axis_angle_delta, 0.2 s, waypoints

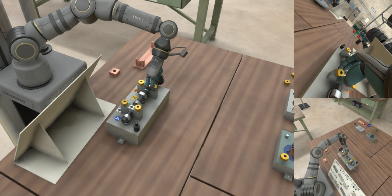R 522 159 975, 0 0 -100, -13 -99 0, 15, tips 8 24 104, 20 51 105, 4 53 105. Base. Camera 836 -501 1635, -33 63 -70, 88 47 0

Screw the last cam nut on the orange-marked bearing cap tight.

position: -0.1 0.0 0.0; rotation: 0.70 0.71 0.10 0.2; gripper: 1.3; thumb: 0.0 0.0 0.0; index: 0.0 0.1 0.0; middle: 0.0 0.1 0.0
base: 0.0 0.0 0.0
